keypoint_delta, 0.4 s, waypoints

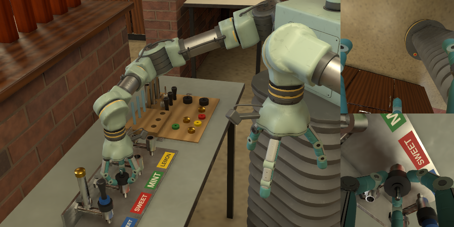R -192 762 933, 0 100 0, 9 0 -100, 34, tips 0 -25 146, 22 12 146, -22 13 146. L 179 496 621, 0 100 0, -50 0 87, 142, tips 0 82 147, 71 -41 147, -71 -41 147. Base. Camera 849, -3 51 86, 100 6 0

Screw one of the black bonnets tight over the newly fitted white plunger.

R499501500525499480478499520t500518492i476486487m522487488 L500500500 B500500500
